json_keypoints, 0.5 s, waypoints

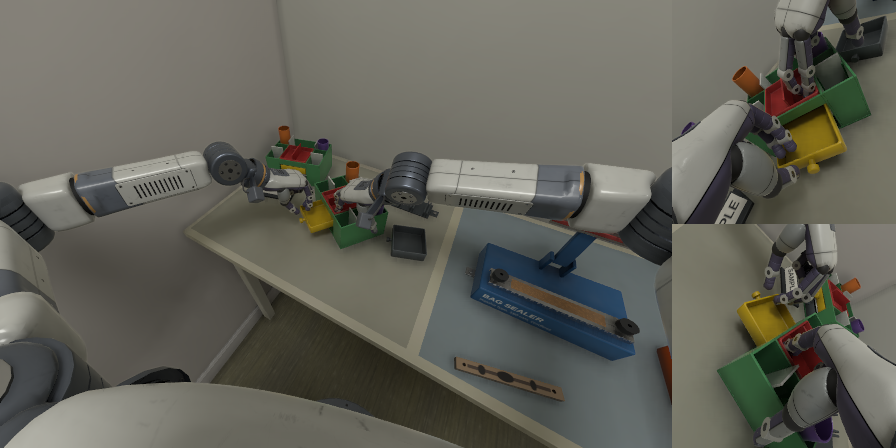R 540 69 88, 17 -3 -99, 45 89 4, 96, tips 15 -10 124, 23 102 126, 7 104 125, -10 40 66, -22 39 60. L 547 217 83, 8 -15 -98, -71 69 -17, 14, tips 15 -32 125, 24 -60 126, 6 -61 125, -10 -42 58, -22 -41 52. Base. Head 14 49. Camera 124 18 537, 64 16 -75, 24 -97 0
{"right": {"points": [520.1, 73.0, 206.4, 514.0, 17.1, 85.6, 566.3, 120.5, 90.8], "thumb": [14.6, -9.8, 123.8], "index": [23.3, 101.8, 125.5], "middle": [7.2, 103.5, 125.3], "ring": [-9.8, 39.8, 66.5], "little": [-21.5, 38.8, 59.9]}, "left": {"points": [536.5, 236.0, 201.2, 534.6, 229.2, 80.2, 558.6, 205.8, 85.9], "thumb": [14.7, -31.7, 124.5], "index": [23.8, -60.4, 125.5], "middle": [6.5, -60.9, 125.1], "ring": [-10.1, -41.5, 57.9], "little": [-22.1, -41.1, 52.4]}, "base": [0.0, 0.0, 0.000], "head": [0.240, 0.851]}

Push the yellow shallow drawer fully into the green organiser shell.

{"right": {"points": [522.7, 73.9, 195.6, 513.8, 14.0, 77.0, 566.1, 117.0, 77.3], "thumb": [14.6, -9.8, 124.1], "index": [24.3, 108.1, 122.3], "middle": [8.7, 99.4, 126.6], "ring": [-9.8, 39.9, 66.6], "little": [-21.3, 38.8, 60.1]}, "left": {"points": [536.2, 238.5, 201.9, 537.5, 226.3, 81.9, 555.4, 209.8, 86.3], "thumb": [15.2, -37.5, 124.5], "index": [23.7, -55.8, 125.6], "middle": [6.5, -56.9, 125.2], "ring": [-10.1, -40.3, 65.1], "little": [-21.3, -39.5, 58.8]}, "base": [0.0, 0.1, 0.000], "head": [0.238, 0.851]}
